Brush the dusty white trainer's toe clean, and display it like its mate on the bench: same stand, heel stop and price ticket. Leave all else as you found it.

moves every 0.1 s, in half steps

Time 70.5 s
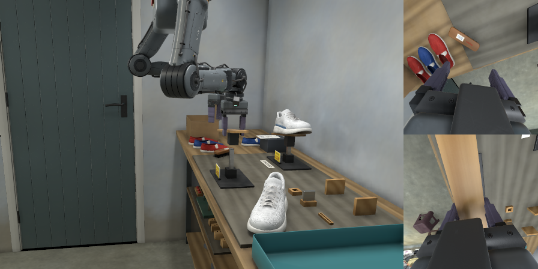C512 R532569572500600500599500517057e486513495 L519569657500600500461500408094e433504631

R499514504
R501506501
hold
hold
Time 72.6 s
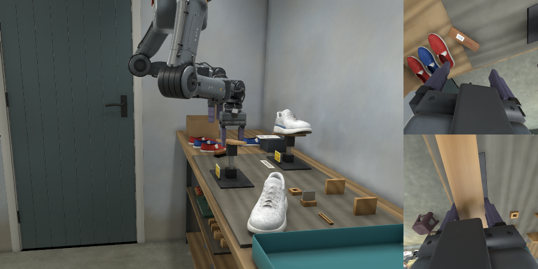C512 R531580573500600500599500517057e484514497 L519569657500600500461500408094e433504631

R500510500
R500510500
R500508500
R500508500
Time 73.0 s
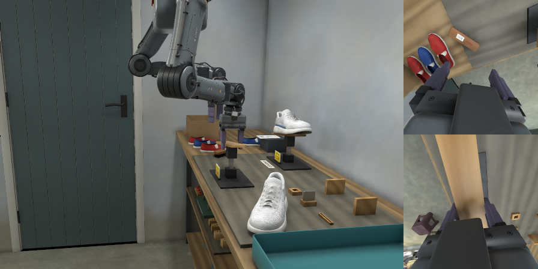C512 R531582573500600500599500517057e483514498 L519569657500600500461500408094e433504631

R501508501
R501506501
R500504500
hold
hold
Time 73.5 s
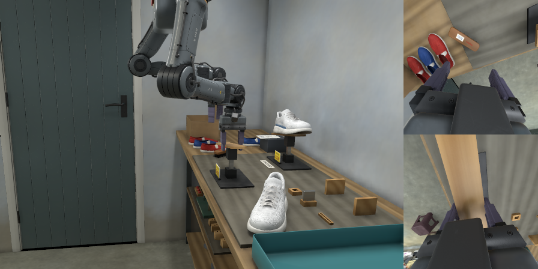C512 R532583573500600500599500517057e483514499 L519569657500600500461500408094e433504631

R500504500501500499513
R500502500
hold
R500498500
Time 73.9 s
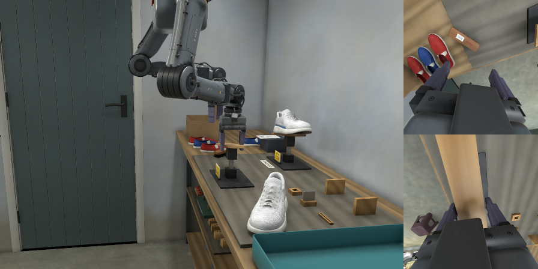C512 R532583573500600500599500517071e483514498 L519569657500600500461500408094e433504631

R500486500
R501470499
R508446491
R514424481501500501500
